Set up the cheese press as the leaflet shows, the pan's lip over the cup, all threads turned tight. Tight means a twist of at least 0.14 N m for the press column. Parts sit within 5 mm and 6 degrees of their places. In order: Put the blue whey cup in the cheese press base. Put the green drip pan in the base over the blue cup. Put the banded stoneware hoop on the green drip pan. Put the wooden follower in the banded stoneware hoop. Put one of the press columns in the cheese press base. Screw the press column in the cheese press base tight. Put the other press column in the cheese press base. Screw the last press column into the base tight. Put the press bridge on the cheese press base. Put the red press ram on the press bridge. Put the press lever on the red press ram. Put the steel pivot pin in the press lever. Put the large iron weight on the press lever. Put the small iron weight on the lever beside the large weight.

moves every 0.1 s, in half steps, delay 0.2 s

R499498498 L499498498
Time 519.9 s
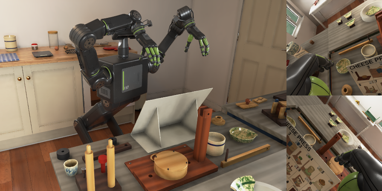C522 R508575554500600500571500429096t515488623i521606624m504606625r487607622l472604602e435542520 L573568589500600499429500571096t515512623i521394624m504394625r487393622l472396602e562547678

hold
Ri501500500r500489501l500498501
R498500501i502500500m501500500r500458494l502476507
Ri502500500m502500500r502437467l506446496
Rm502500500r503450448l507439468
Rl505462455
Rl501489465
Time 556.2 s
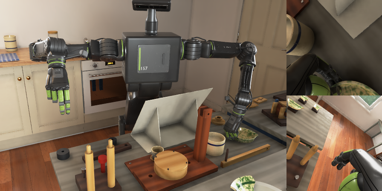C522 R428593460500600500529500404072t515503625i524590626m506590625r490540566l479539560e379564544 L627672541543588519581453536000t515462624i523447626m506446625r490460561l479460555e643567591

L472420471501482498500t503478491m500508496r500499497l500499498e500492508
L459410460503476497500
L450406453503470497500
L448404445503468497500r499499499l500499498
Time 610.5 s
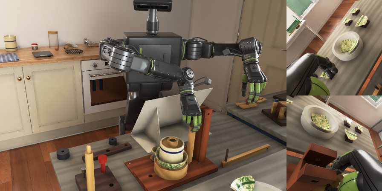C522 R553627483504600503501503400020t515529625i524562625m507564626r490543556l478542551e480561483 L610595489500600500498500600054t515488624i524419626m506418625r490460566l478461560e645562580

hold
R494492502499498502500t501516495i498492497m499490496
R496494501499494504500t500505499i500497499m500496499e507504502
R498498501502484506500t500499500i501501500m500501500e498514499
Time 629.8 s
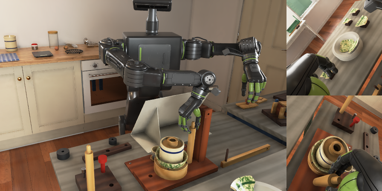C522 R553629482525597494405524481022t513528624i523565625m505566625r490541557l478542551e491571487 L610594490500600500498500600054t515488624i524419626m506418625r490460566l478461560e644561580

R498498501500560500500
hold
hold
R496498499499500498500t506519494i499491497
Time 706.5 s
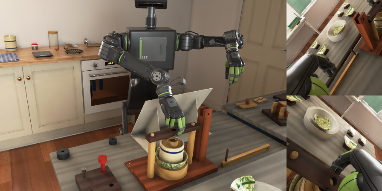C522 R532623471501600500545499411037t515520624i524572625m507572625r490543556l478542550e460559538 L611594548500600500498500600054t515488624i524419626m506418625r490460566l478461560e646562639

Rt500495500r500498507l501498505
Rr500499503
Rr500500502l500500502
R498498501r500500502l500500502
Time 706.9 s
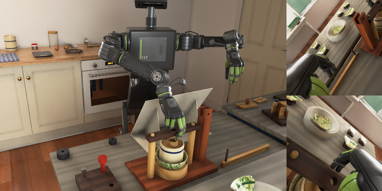C522 R532624471501600500545500411056t515511624i524582625m507582625r490541560l478540554e461559538 L611594548500600500498500600054t515488624i524419626m506418625r490460566l478461560e646562639

Rm499500500
R499496502r500500502
R497490503r500500502l501500502
R497482503
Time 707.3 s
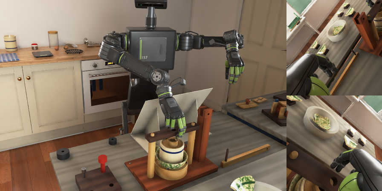C522 R532624471501600500545500411056t515511624i524582625m507582625r490541563l478539557e461559538 L611594548500600500498500600054t515488624i524419626m506418625r490460566l478461560e646562639

R492468502500502500500r500500502
R485454500500506500500r500499501
R463448497500510500500
R438454494500514500500
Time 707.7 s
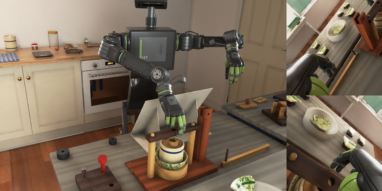C522 R532620471501600500545500411056t515511624i524582625m506582625r490541565l479539559e460557538 L611594548500600500498500600054t515488624i524419626m506418625r490460566l478461560e646562639

R412470491500518500500
R392484489500520500500
R384498490500520500500e431488513
R386508489500518500500e436494515
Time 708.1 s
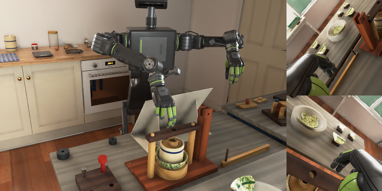C522 R519611469501600500535499406056t515511624i524582625m506582625r490540566l479539559e450551540 L611594548500600500498500600054t515488624i524419626m506418625r490460566l478461560e646562639

R392526489500518500500
R397542492501520502500
R401558493502520501500
R403568492500520500500
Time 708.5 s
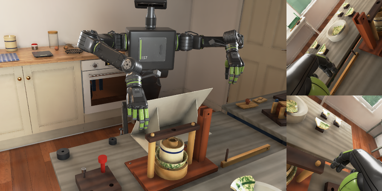C522 R495614466501600499521499402056t515511624i524582625m506582625r490540566l479539559e435550543 L611594548500600500498500600054t515488624i524419626m506418625r490460566l478461560e646562639

R405574491500520500500
R410572492500518500500
R425564494500514500500
R443556497499512502500
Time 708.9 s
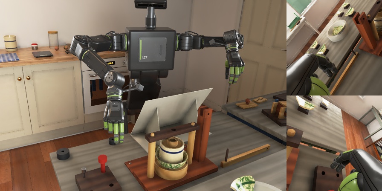C522 R474628464501600500506500400056t515511624i524582625m506582625r490540566l479539559e426557546 L611594548500600500498500600054t515488624i524419626m506418625r490460566l478461560e646562639

R464540498499508502500
R482524501500504500500
R492510502
hold
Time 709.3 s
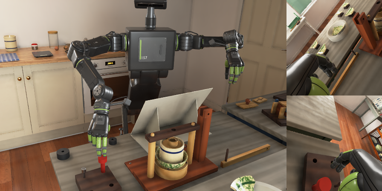C522 R460642462500600500496500400056t515511624i524582625m506582625r490540566l479539559e423564547 L611594548500600500498500600054t515488624i524419626m506418625r490460566l478461560e646562639

hold
R501504502
R501514502
R501526504498500499500
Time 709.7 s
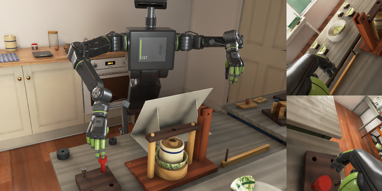C522 R460643462500600500496500400056t515511624i524582625m506582625r490540566l479539559e423565547 L611594548500600500498500600054t515488624i524419626m506418625r490460566l478461560e646562639

R501532504
R501528502
R499518502
R499506502
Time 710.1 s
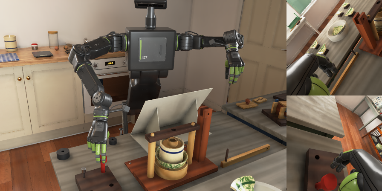C522 R460650462501600500496500400056t515511624i524582625m506582625r490540566l479539559e425569546 L611594548500600500498500600054t515488624i524419626m506418625r490460566l478461560e646562639

hold
hold
Rt500505500i500495500m500495500
hold
Rt500505500i500495500m500495500
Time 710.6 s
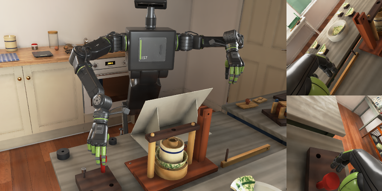C522 R460651462501600500496500400056t515511624i524582625m506582625r490540566l479539559e425569546 L611594548500600500498500600054t515488624i524419626m506418625r490460566l478461560e646562639

Rt500504500i500495500m500495500
Rt500504500i500495500m500495500
Rt500504500i500495500m500495500
Rt500504500i500495500m500495500
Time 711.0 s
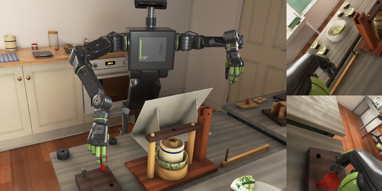C522 R460651462501600500496500400043t515517624i524575625m506575625r490540566l479539559e425569546 L611594548500600500498500600054t515488624i524419626m506418625r490460566l478461560e646562639

Rt500504500i500495500m500495500
Rt500504500i500495500m500495500
Rt499504500i500495500m500495500
Rt499499500i500498500m501500500
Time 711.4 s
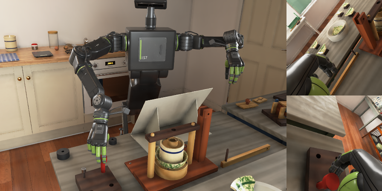C522 R460651462501600500496500400033t516522624i524569625m506569625r490540566l479539559e425569546 L611594548500600500498500600054t515488624i524419626m506418625r490460566l478461560e646562639

Rt500507498i499498499m500497498
Rt501515496i499495498m500494497r500500497l500500497
Rt502521495i499493498m500491497l501500497
Rt502519496i499492498m500491497r500500497
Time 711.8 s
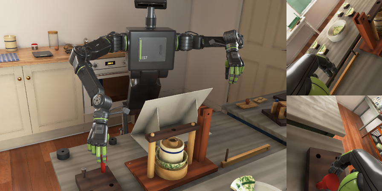C522 R460651462501600500496500400030t515523624i524567625m506568625r490540565l479539559e425569546 L611594548500600500498500600054t515488624i524419626m506418625r490460566l478461560e646562639

R499488502m500490497r500500497l501501498
R501474502t501517496i498491498l501500498
R507452502r500500497l500500498e499468498
R513434502r500501497l500500498e498462499
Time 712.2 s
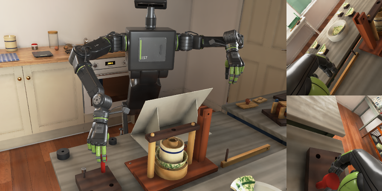C522 R461648462501600499496499400029t516524624i524567625m507568625r490540561l479540555e424568546 L611594548500600500498500600054t515488624i524419626m506418625r490460566l478461560e646562639

R525418505e498460501
R538408507r500501498l500501498e506454498
R550400508
R559400507
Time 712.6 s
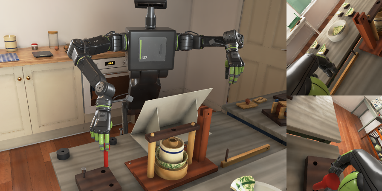C522 R465634463501600499496499400029t516524624i524567625m507568625r490541559l479540553e423561547 L611594548500600500498500600054t515488624i524419626m506418625r490460566l478461560e646562639

R563400508r500501498l500501499
R564398510502502499500
R564398510
R563402508i499492498r500502499
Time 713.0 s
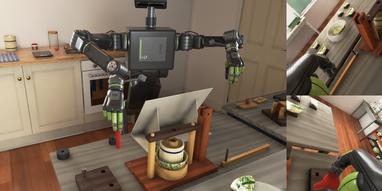C522 R480610465501600500495500400029t516524624i524567625m507568625r490542556l478541551e429548546 L611594548500600500498500600054t515488624i524419626m506418625r490460566l478461560e646562639

R566410509
R570420510
R579446511
R590474512
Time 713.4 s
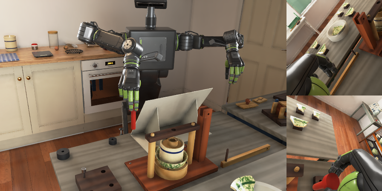C522 R493592466501600500495500400029t516524624i524567625m507568625r490543556l478542551e436541545 L611594548500600500498500600054t515488624i524419626m506418625r490460566l478461560e646562639

R600500513
R607518515
R599524516
R583520512
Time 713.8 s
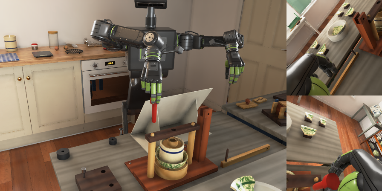C522 R514588469501600500495500400029t516524624i524567625m507568625r490543556l478542551e452538543 L611594548500600500498500600054t515488624i524419626m506418625r490460566l478461560e646562639

R557514510
R536508508
R514502504
hold
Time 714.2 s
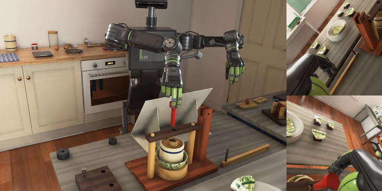C522 R532593471500600500495500400029t516524624i524567625m507568625r490543556l478542551e470542542 L611594548500600500498500600054t515488624i524419626m506418625r490460566l478461560e646562639

hold
hold
R499498502
hold
R497500503
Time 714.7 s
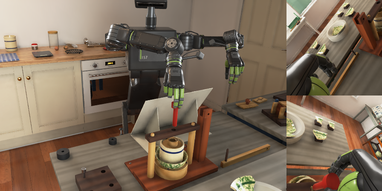C522 R532593471501600500495500400029t516524624i524567625m507568625r490543556l478542551e470542542 L611594548500600500498500600054t515488624i524419626m506418625r490460566l478461560e646561639

R497502503501500502500
R496506501
R497508503501498502500
R497508503
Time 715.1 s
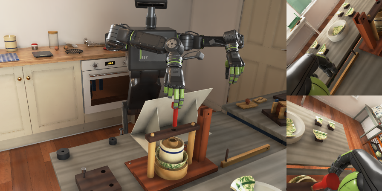C522 R532594471500600500495500400029t516524624i524567625m507568625r490543556l478542551e471542542 L611594548500600500498500600054t515488624i524419626m506418625r490460566l478461560e646562639

R496508501
R496508501498500501500
R497506503
R499506502
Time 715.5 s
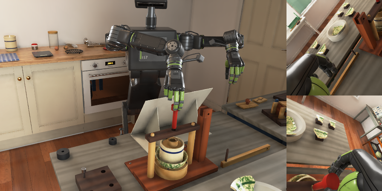C522 R532596471499600501496501400029t516524624i524567625m507568625r490543556l478542551e471543542 L611594548500600500498500600054t515488624i524419626m506418625r490460566l478461560e646562639

R497504503
R497502503
R496502501
R496504501
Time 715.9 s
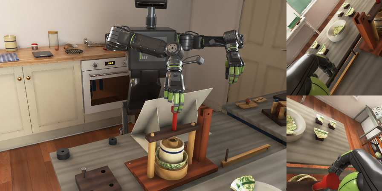C522 R532598471499600500496500400029t516524624i524567625m507568625r490543556l478542551e471544541 L611594548500600500498500600054t515488624i524419626m506418625r490460566l478461560e646562639

R497506503
R497508503
R499508502
R499508502
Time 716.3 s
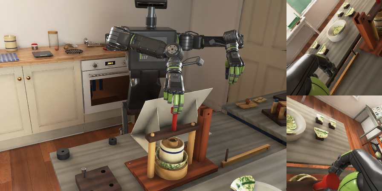C522 R532599471499600500496500400029t516524624i524567625m507568625r490543556l478542551e471545541 L611594548500600500498500600054t515488624i524419626m506418625r490460566l478461560e646562639

R497508503
R497510503
R497508503
R499508502
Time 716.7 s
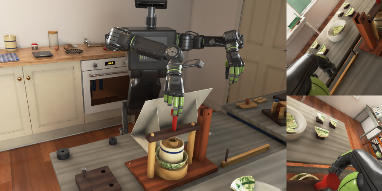C522 R532602471499600500496500400029t516524624i524567625m507568625r490543556l478542551e471546541 L611594548500600500498500600054t515488624i524419626m506418625r490460566l478461560e646562639

R497508503
R497510503
R496510501
R499508502
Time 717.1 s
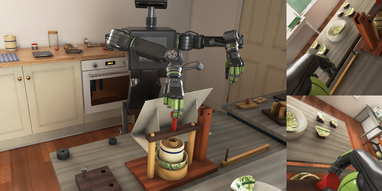C522 R532605471499600500496500400029t516524624i524567625m507568625r490543556l478542551e471547541 L611594548500600500498500600054t515488624i524419626m506418625r490460566l478461560e646562639

R499508502
R499508502
R497508503t502517496i499492498m499490497
R497508503
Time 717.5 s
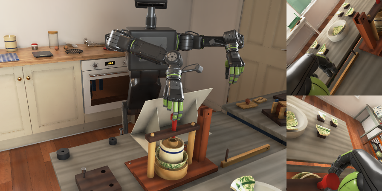C522 R532607471499600500496500400029t516524624i524567625m507568625r490543556l478542551e471549541 L611594548500600500498500600054t515488624i524419626m506418625r490460566l478461560e646562639

R496508501
R496508501
R497508503
R499510502
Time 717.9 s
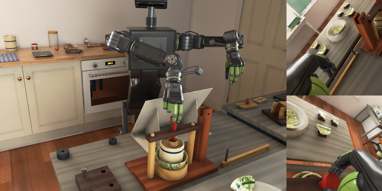C522 R532609471499600500496500400029t516524624i524567625m506568626r490543556l478542551e471549540 L611594548500600500498500600054t515488624i524419626m506418625r490460566l478461560e646562639

R497510503
R497508503
R497508503
R499508502
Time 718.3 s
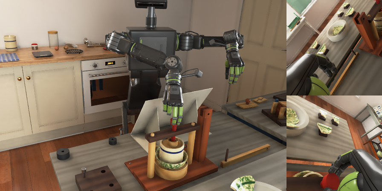C522 R532612471499600500496500400029t516524624i524567625m506568626r490543556l478542551e471551540 L611594548500600500498500600054t515488624i524419626m506418625r490460566l478461560e646562639

R499508502
R498508501
R497506503
R497504503
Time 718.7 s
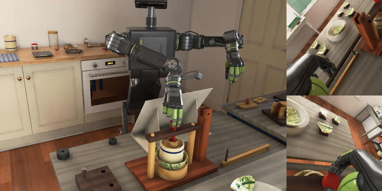C522 R532614471499600500496500400029t516524624i524567625m506568626r490543556l478542551e471552540 L611594548500600500498500600054t515488624i524419626m506418625r490460566l478461560e646562639

Rt500517496
hold
hold
Rt500509498i500496499m500495498 L501510491500498500500t500495500i500505500m500505500
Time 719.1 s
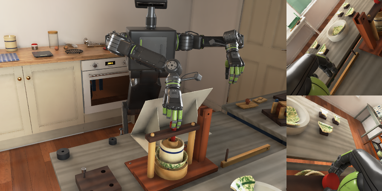C522 R532615471499600500496500400029t516524624i524567625m506568626r490543556l478542551e471552540 L611594548500600500498500600054t515488624i524419626m506418625r490460566l478461560e646562639

Rt501500500i500501500m500499500 L504524480500494500500
Rt500498500i500502500m500502500 L510544464500490500500t500495500i500505500m500505500
Rt500496500i500504500m500504500 L518560449500486500500t500496500i500505500m500505500
R497494503t500490500i500512500m500511500r500499502l500499501 L521574437498482501500t500501500i500501500m501500500
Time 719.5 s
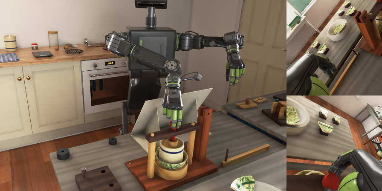C522 R532615471499600500496500400030t516523624i525567625m506568625r490543556l478542551e471553540 L612597546500600500496500600047t515485624i524422626m506422625r490460566l478461560e646562637

R495482504t499491500m500510500r500496503l500499504e504486501 L523582430498480501500t500495499i500504499m500503499l500500499
R485468511500498500500t499495500i499507500r500499505l500499503 L524588428499478498500t500498500i500501500m500501500
R471456521500496500500t499500500m500502500r500499504l501499505 L524588428498478499500t501493499i500504499m500504499r500500499
R450448534500494500500r499501505 L524586428498480501500t501487498i499507499m500507499r500500497l501499498
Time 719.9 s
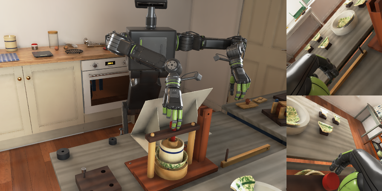C522 R531613471498600500496500400051t516514624i524579625m506579626r490541558l478540554e470549540 L618616530500600501481499598039t515481624i524427625m506426625r490460566l478461559e645566623

R432442546500490500500r500499505l501499504 L524588428498480501500t500501500i500499500m500500501r500500501l501500500
R419440556502488499500m500499500 L524588428498478499500m500497501
R412440562502488499500r500500502 L523586430498478499500r500500502e464538423
R411442563502488499500r500500501 L519578440498482499500t500503501l500500501
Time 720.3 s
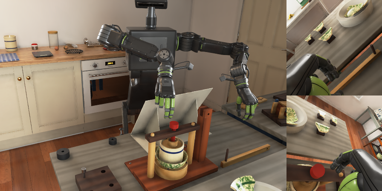C522 R520602480499600500502500400051t515514624i524579625m506580626r490540564l479539559e450539543 L624636514499600501466499594030t515475623i523430625m506429625r490460565l479461559e640575607

R411446563502488499500 L517564453498486499500
R409456565502488499500 L510546472
R408468568502488499500 L504526486500496500500
R404486569502486501500e400504562 L501510496
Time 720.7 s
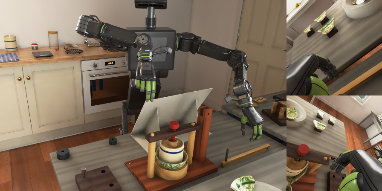C522 R503592491499600500510500400050t515514624i524579625m506579626r490540566l479539559e432533549 L628651503500600500456500590038t515480624i523427625m506426625r490460566l479461560e635580597

R402500570502486501500 L500500500498498499500
R400510570502488499500
R402514570502488499500
R411514563501488502500
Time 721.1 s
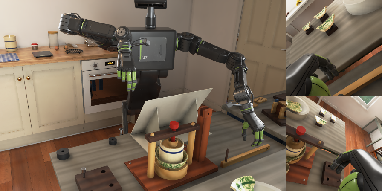C522 R483589506499600500520500402050t515514624i524579625m506579626r490540566l479539559e409534563 L628655501500600500454500589038t515480625i523427625m506426625r490460566l479461560e633582595

R423512555501490502500
R443508540502494499500
R465504528502496499500
R483502514
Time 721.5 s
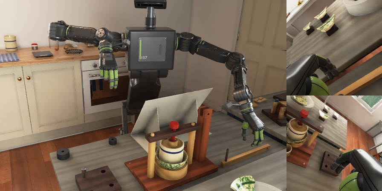C522 R462592521500600500528500404050t515514624i524579625m506579626r490540566l479539559e388549584 L628655501500600499454501589038t515480625i524427625m506426625r490460566l479461560e633583595

hold
hold
hold
hold
